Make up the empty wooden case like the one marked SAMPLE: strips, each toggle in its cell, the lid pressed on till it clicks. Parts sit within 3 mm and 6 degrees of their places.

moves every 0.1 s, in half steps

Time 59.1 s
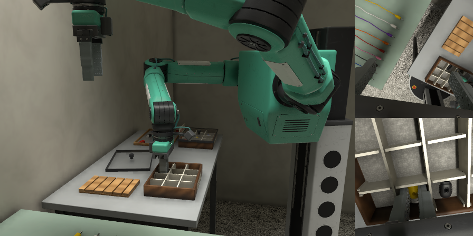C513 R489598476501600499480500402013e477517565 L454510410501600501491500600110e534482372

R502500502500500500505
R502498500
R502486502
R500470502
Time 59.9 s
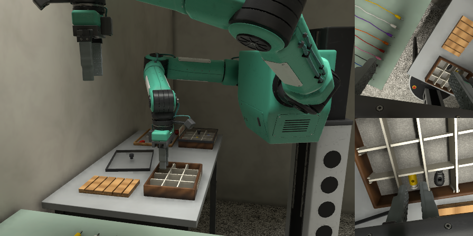C513 R489588475500600499481500402018e478512565 L454510410501600500491500600110e534482372

R491478461
R486496447
R489516455
R494524475
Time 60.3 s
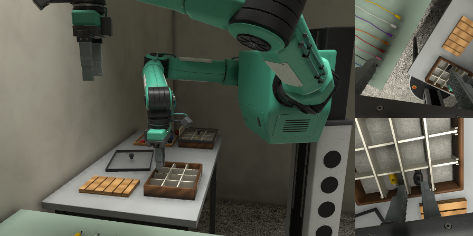C513 R486586466501600500481500402021e479512557 L454510410501600501491500600110e534482372

R498518494
hold
hold
hold
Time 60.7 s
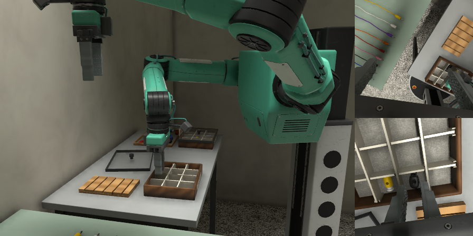C513 R486589465501600500481500402021e479514555 L454510410501600501491500600110e534482372

R498510502500504500500
R494520504500506500500
R496528504
R500528502
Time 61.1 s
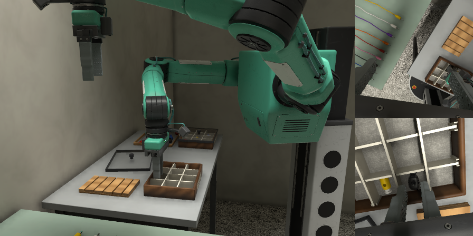C513 R485593465501600500478500402021e478516555 L454510410501600501491500600110e534482372

R504528500e500508494
R502524500
R500516502
R500512502
